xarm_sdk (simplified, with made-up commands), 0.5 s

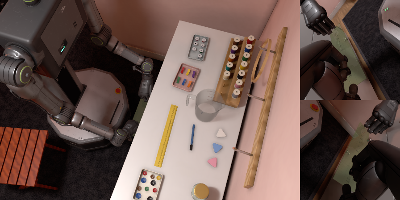R 432 -132 412, 21 0 -98, 0 100 0, 4, tips 21 24 130, 23 39 94, 7 52 89, -12 48 79, -25 46 71. L 427 120 412, 21 0 -98, 0 100 0, 4, tips 21 -24 130, 24 -39 94, 7 -52 88, -12 -48 79, -26 -46 71. Camera 793 -599 2208, -17 36 -92, 94 34 -5
right.set_servo_cartesian([431.6, -132.4, 411.7, -179.8, 12.3, -179.7])
right.set_gripper_position(28)
right.move_thumb(20.7, 23.8, 130.2)
right.move_index(23.2, 38.6, 93.6)
right.move_middle(7.2, 52.1, 88.6)
right.move_ring(-11.8, 47.6, 78.9)
right.move_little(-24.9, 46.3, 70.9)
left.set_servo_cartesian([427.5, 119.5, 412.0, 180.0, 12.1, 180.0])
left.set_gripper_position(27)
left.move_thumb(20.7, -23.9, 130.2)
left.move_index(23.6, -38.9, 93.7)
left.move_middle(7.3, -51.8, 88.4)
left.move_ring(-11.6, -47.7, 78.7)
left.move_little(-25.5, -46.4, 70.6)

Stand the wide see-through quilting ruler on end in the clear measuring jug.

right.set_servo_cartesian([431.2, -128.3, 458.7, -179.9, 12.3, -179.7])
right.set_gripper_position(3)
right.move_thumb(20.3, 27.6, 128.0)
right.move_index(23.2, 38.5, 93.6)
right.move_middle(7.2, 52.1, 88.7)
right.move_ring(-11.9, 48.4, 78.9)
right.move_little(-24.6, 46.2, 70.9)
left.set_servo_cartesian([427.8, 115.4, 459.7, 180.2, 12.1, 180.0])
left.set_gripper_position(3)
left.move_thumb(19.7, -28.6, 128.0)
left.move_index(24.0, -39.3, 94.3)
left.move_middle(7.2, -51.8, 89.1)
left.move_ring(-11.7, -47.7, 79.3)
left.move_little(-25.1, -46.3, 70.0)
